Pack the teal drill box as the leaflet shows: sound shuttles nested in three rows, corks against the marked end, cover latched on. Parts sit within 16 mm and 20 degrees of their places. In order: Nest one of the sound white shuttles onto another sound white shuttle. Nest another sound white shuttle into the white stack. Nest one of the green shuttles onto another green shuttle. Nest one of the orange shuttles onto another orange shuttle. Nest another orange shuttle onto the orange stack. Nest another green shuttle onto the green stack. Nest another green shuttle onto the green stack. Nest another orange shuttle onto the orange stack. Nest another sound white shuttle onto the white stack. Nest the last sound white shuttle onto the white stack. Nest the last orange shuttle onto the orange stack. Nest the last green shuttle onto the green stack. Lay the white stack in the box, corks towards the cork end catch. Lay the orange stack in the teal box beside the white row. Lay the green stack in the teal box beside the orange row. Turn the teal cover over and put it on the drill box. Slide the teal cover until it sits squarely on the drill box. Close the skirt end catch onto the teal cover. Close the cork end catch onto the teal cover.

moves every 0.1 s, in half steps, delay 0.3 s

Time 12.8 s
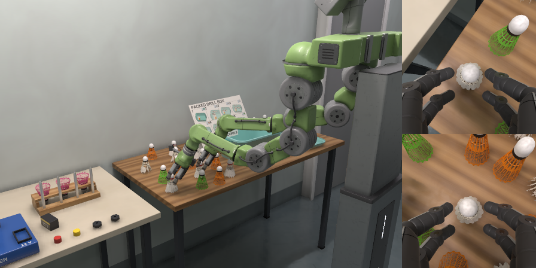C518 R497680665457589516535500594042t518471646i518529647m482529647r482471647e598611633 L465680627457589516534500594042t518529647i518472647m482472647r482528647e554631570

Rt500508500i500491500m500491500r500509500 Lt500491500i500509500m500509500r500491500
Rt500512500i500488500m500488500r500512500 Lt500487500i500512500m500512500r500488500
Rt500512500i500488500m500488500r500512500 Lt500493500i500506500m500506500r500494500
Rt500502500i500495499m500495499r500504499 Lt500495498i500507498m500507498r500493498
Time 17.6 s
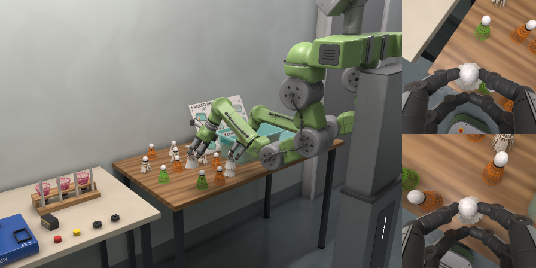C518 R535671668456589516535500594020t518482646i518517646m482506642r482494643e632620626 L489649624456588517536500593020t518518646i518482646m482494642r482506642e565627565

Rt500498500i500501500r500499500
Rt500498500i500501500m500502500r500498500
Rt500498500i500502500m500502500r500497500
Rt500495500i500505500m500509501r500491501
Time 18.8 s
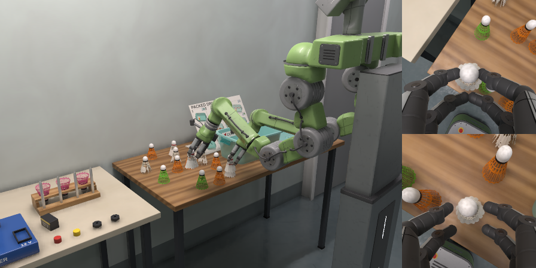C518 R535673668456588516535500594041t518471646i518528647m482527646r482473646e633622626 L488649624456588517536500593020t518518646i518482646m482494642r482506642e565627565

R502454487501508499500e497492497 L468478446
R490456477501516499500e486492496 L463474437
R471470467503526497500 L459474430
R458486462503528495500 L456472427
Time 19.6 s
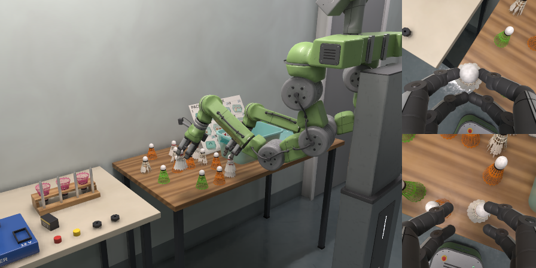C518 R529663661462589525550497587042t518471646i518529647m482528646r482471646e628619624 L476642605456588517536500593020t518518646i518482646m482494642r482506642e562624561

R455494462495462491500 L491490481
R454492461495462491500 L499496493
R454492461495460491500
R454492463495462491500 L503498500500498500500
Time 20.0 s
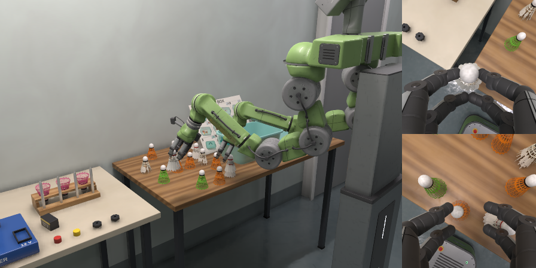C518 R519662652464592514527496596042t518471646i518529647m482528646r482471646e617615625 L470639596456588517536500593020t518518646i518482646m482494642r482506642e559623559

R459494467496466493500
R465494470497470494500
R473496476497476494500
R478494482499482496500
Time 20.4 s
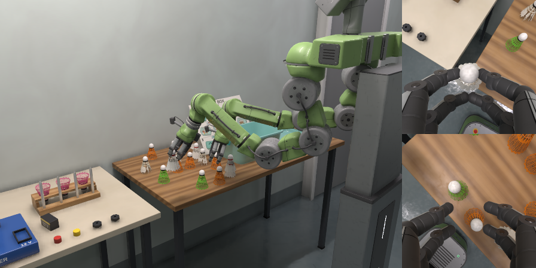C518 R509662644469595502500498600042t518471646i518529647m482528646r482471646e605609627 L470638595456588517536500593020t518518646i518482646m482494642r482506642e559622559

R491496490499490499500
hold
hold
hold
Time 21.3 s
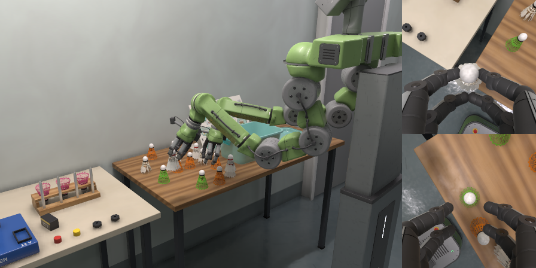C518 R503661639473596495483500599042t518471646i518529647m482528646r482471646e596604628 L470638595456588517535500593020t518518646i518482646m482494642r482506642e559622559

L504498502
hold
R503498500
R500514500
R497542500
R494562500
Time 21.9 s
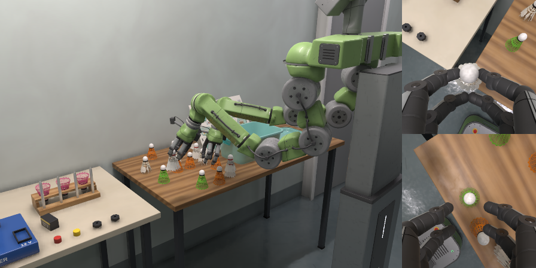C518 R503661639473596495483500599042t518471646i518529647m482528646r482471646e596604628 L470638596456588517535500593020t518518646i518482646m482494642r482506642e559622559

R493566498
R494556500
R497542500
R499524499
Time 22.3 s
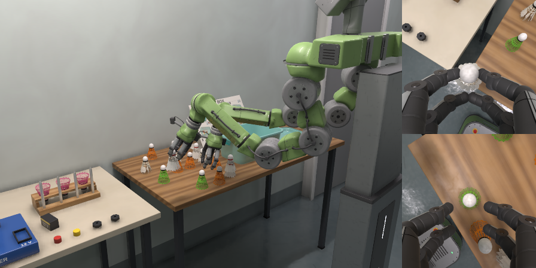C518 R502669639474596495483500599042t518471646i518529647m482528646r482471646e594606628 L470638596456588517535500593020t518518646i518482646m482494642r482506642e559622559

R501510499
hold
hold
Rt500505500i500495500m500495500r500505500
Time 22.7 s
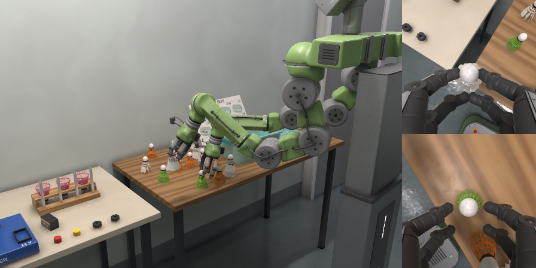C518 R500678639473596495483500599042t518471646i518529647m482528646r482471646e592608628 L470638596456588517535500593020t518518646i518482646m482494642r482506642e559622559

Rt500511500i500489500m500490500r500511500
Rt500512500i500488500m500489500r500512500
Rt500505500i500495500m500495500r500505500
Rt500503499i500494498m500494498r500505498
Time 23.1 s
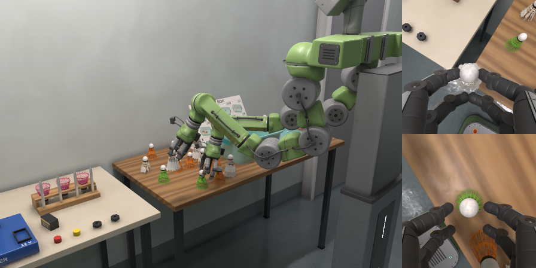C518 R500679639473596495483500599040t518472646i518528647m482528646r482472646e593608628 L470638596456588517535500593020t518518646i518482646m482494642r482506642e559622559

Rt500507497i500488495m500490496r500510496
Rt500511495i500483493m500486494r500514494
Ri500485494m500489496r500511496
R503488500t500512496i500484495m500493498r500507498
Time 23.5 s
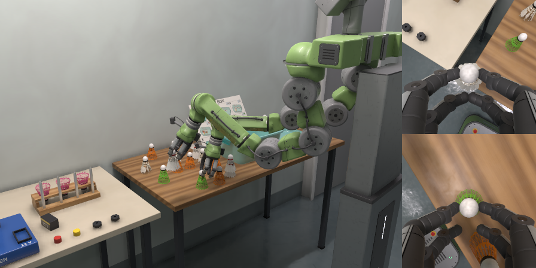C518 R500679639473596495483500599023t518481647i518520647m482518646r482482646e593608628 L470638596456588517535500593020t518518646i518482646m482494642r482506642e559622559

R504470502
R511452509501504501500 L514500509500504500500
R520442522500510503500t500511496 L530502527500512500500
R532434539501516504500 L548506545500520500500
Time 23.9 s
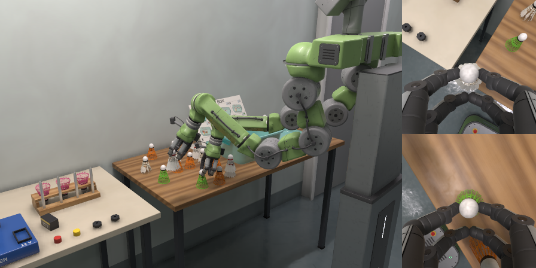C518 R500678639473596495483500599020t518482646i518518646m482507642r482493642e593608628 L470638596456588517535500593020t518518646i518482646m482494642r482506642e559622559

R541424555501522504500e538498512 L562508557501524501500
R547422562501526504500e536500516 L570510566500528500500
R549420567504526504500e533494516 L572512572500530500500
R551422570504526504500e535486515 L574512574500532500500e514504501
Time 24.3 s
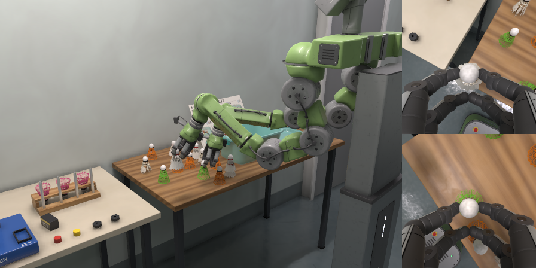C518 R503667643471596498489499599020t518483646i518518646m482507642r482493642e598607629 L475639601458588520543500590020t518518646i518482646m482494642r482506642e562623559

R554428570501526504500e519492510 L575514572501532499500e521508500
R560436573501526504500 L575512575501532499500
R565446576504526504500 L575512575501532499500
R572456578504526504500 L575512575500532500500
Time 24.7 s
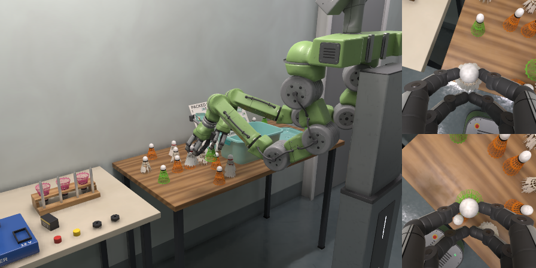C518 R513650657467594506508497600020t518483646i518518646m482507642r482493642e606606631 L490642616463588528561501579020t518518646i518482646m482494642r482506642e568625559

R576468579504526504500e545492511 L577512574501532501500e504504507
R579482580503526503500 L573510569503530500500
R582490580501526504500e543512510 L563510562501528499500
R582498580503526506500e538528512 L552508553501522499500e496504514
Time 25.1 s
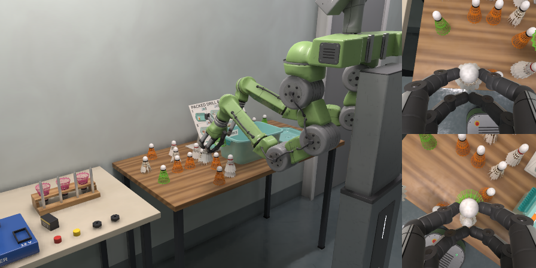C518 R526639673465593514527496596020t518483646i518518646m482507642r482493642e615606634 L506645632470589536577501563020t518518646i518482646m482494642r482506642e571626560

R581500578504526504500e538524509 L543506542501518499500
R582498577503526503500e533512510 L530502527501512499500
R584498576501526501500e529504512
R584500573499526501500e528502513
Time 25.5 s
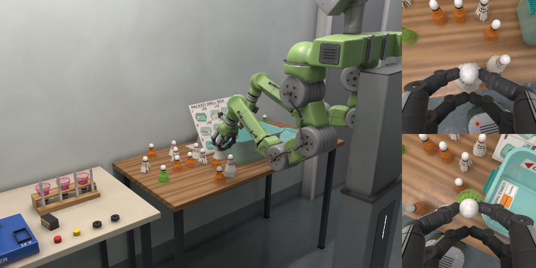C518 R543636690464591521544496590020t518483646i518518646m482507642r482493642e624608636 L519648646478588541588501547020t518518646i518482646m482494642r482506642e572627563

R585498571499526501500e525502513 L500498497
R590500567500528500500
R593498562500528500500
R594498558501526501500
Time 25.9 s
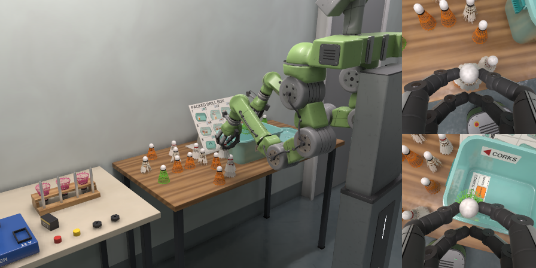C518 R560636707466590528560498580020t518483646i518518646m482507642r482493642e631610639 L523648649480588542591500542020t518518646i518482646m482494642r482506642e572627564

R599498554501526501500
R601498550500526500500
R601500547499528501500 Lt500490497i500517494
R601500547499528501500
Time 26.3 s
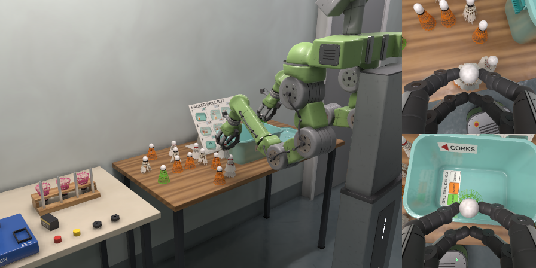C518 R579636721471590533574499567020t518483646i518518646m482507642r482493642e637610641 L523648649480588543591500542020t518518646i518482646m482494642r482506642e572627564

R602498545500526500500
R604498541500526500500
R606498537500526500500
R607498530500526500500
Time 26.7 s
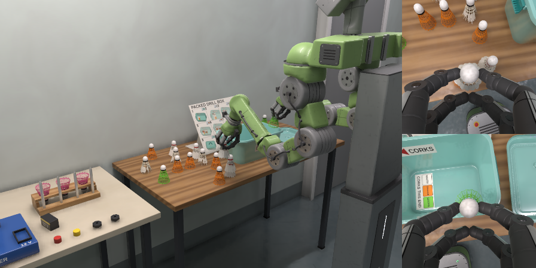C518 R601636731477590537586501551020t518483646i518518646m482507642r482493642e642610642 L523648649480588543591500543020t518518646i518482646m482494642r482506642e572627564

R609498523500528500500
R610498515499528501500
R611498508499526501500
R612498502499526501500
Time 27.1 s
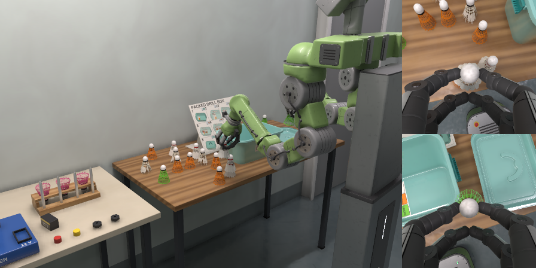C518 R623636740483590541594502534020t518483646i518518646m482507642r482493642e647609644 L523648649480588543591500543020t518519646i518483646m482494642r482506642e572627564

R613498498497526500500
R614498495496526498500 Lt500488496
R612498494496526498500
R610504491493526498500
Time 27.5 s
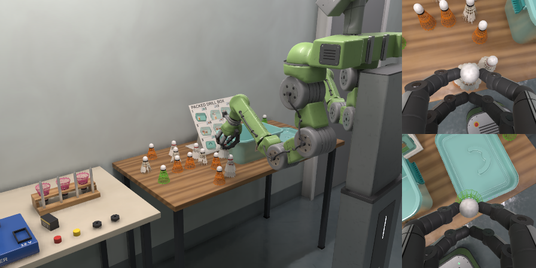C518 R647636743489590542599504515020t518483646i518518646m482507642r482493642e653608645 L523648649480588543591500543020t518519646i518483646m482494642r482506642e572627564

R608514489493526498500
R604526485493526498500
R599540479493526498500
R591554473493526498500
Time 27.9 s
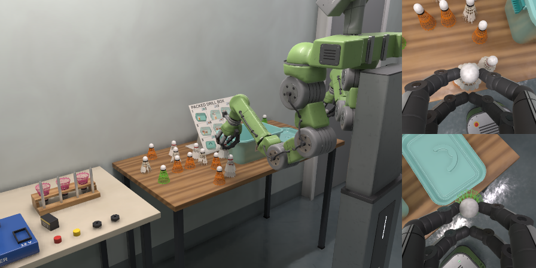C518 R671637742497592539600505497020t518483646i518518646m482507642r482493642e659607646 L523648649480588543591500543020t518518647i518482646m482494642r482506642e572627564

R582568469493526498500
R573576467493526498500
R564582467495526497500
R557582468496524498500
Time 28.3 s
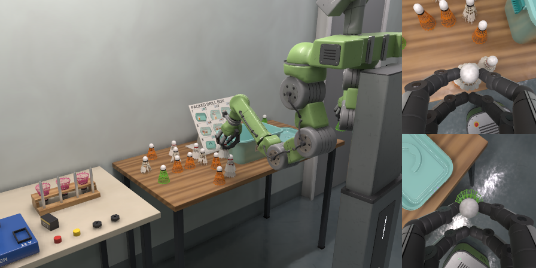C518 R692645738504594534597504478020t518483646i518518646m482507642r482493642e664608647 L523648649480588542591500543020t518518647i518482646m482494642r482506642e572627564

R550576469496522498500
R541560474496518498500
R534548478496514498500
R522532486499510499500
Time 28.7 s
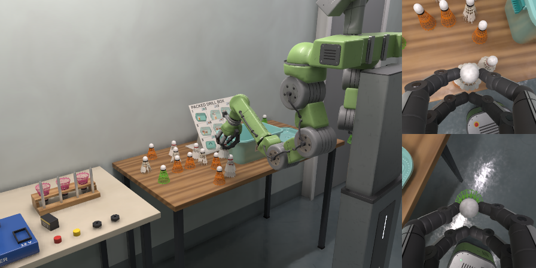C518 R706663731510595528592502460020t518483646i518518646m482507642r482493642e667613645 L523648649480588542591500543020t518518647i518482646m482494642r482506642e572627564

R509514492
hold
hold
hold
